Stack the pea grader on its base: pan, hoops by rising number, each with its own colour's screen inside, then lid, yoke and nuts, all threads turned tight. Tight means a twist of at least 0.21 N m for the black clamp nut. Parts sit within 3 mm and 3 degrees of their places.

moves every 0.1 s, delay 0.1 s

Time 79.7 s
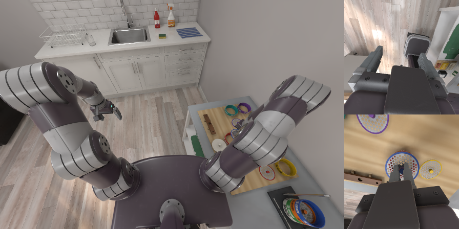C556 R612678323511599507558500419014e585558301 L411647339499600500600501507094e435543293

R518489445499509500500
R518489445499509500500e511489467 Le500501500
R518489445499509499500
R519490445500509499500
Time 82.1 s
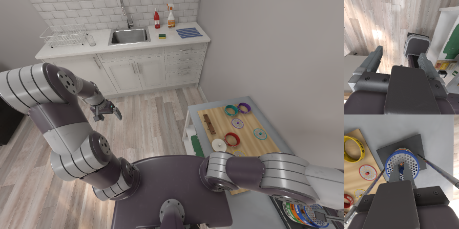C556 R661667227521598501505500400014e603563244 L411647339499600500600501507094e435543293

hold
R499499501
hold
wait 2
R497503500
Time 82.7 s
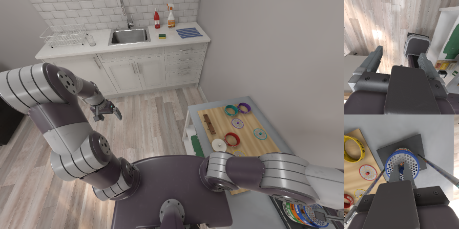C556 R661667227521598501505500400014e603563244 L411647339499600500600501507094e435543293

R496508500
R497513500
R499516501
R500514500
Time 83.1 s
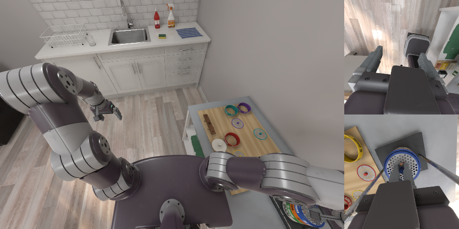C556 R660671227521598501505500400014e604564243 L411647339499600500600501506094e435543293

R499511500
hold
R499501500
hold
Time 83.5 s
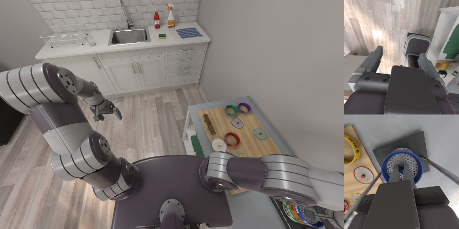C556 R660676227521598501505500400014e606568243 L411647339499600500600501507094e435543293

hold
R499499500500500500510
hold
hold
hold
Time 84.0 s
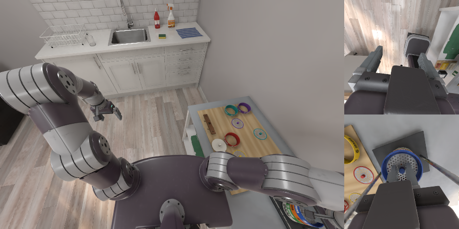C556 R660676227521598501505500400024e606568243 L411647339499600500600501507094e435543293

R499497501
R499487501
R498476500
R490476497
R479483496499500501500
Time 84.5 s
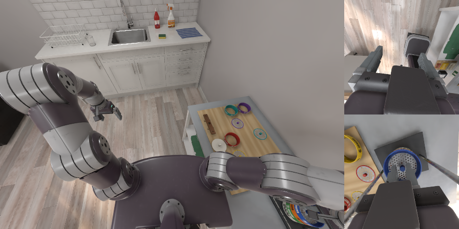C556 R660671227521598501505500400024e604564244 L411647339499600500600501507094e434543293

R468492497498501501500
R461498502497501501500
R464502516
R471504532499501501493
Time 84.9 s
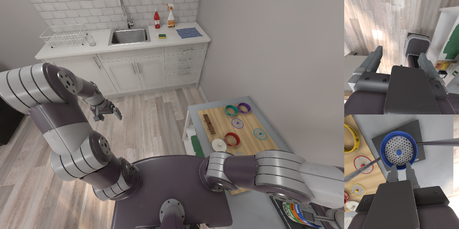C556 R648667227521598498504497400024e597557245 L411647339499600500600501507094e435543293

R482506545499501501500
R490507553
R494508556501501500500
R498508553503501500500
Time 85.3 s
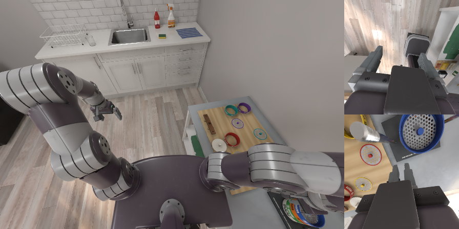C556 R640669244520598496503495400017e595553254 L411647339499600500600501506094e435543293

R509510545504500500500
R522512537
R538515525502500499500
R548516515502501499500
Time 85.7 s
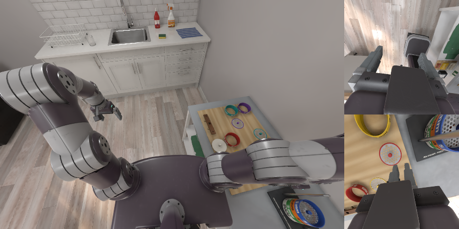C556 R644673263520598499503498400017e599557264 L411647339499600500600501506094e435543293

R553516506
R552515500
R548516497
R543517497
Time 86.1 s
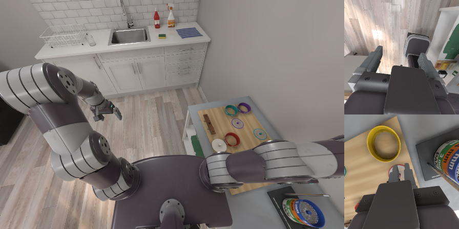C556 R664680266520598500502500400017e611570266 L411647339499600500600501506094e434543293

R530517498500501499500
R517515499
R507508499
R502502499
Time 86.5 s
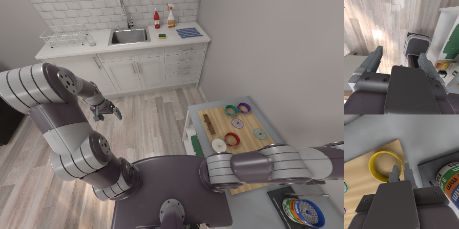C556 R678688266520598500501500400017e618582266 L411647339499600500600501506094e434543293

hold
hold
R497506501
R496514502
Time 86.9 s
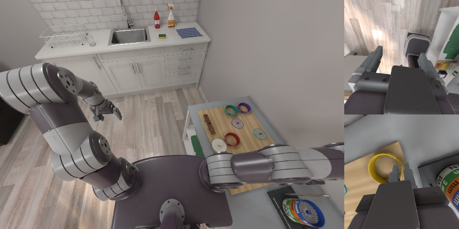C556 R679689265520598500501500400017e619583266 L411647339499600500600501507094e435543293

R496517502
R498515501
R498509500
hold
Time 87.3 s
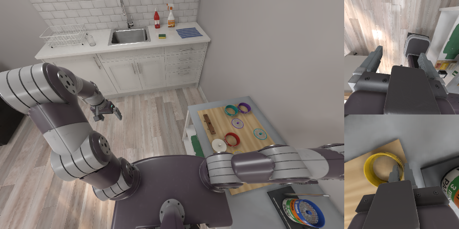C556 R677695266520598500501500400017e620588266 L411647339499600500600501506094e434543293

hold
R500498499500500499483
hold
R499499500
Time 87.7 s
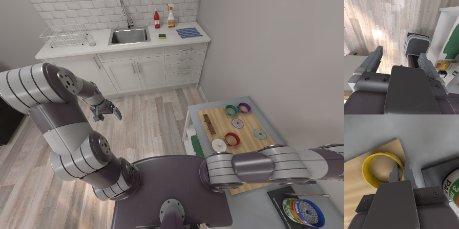C556 R678696266521598500501500400015e620588266 L411647339499600500600501507094e434543293

hold
hold
hold
R499491499
R499482499
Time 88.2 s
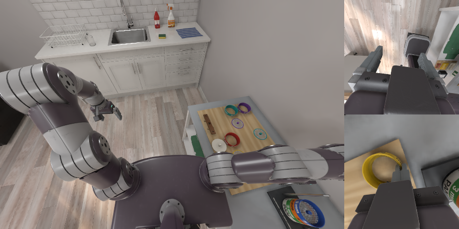C556 R678696266521598500501500400004e620588266 L411647339499600500600501506094e434543293

R498473499
R493468499501501500500
R481470496501504501500
R467476492501507501500
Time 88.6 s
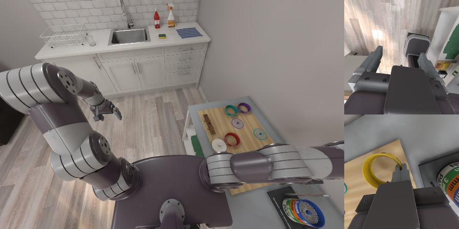C556 R675684266522598500500500400004e615576266 L411647339499600500600501507094e434543293

R457481490501510501500
R450484488501512501500
R448485487501513501500
R448485487501514501500
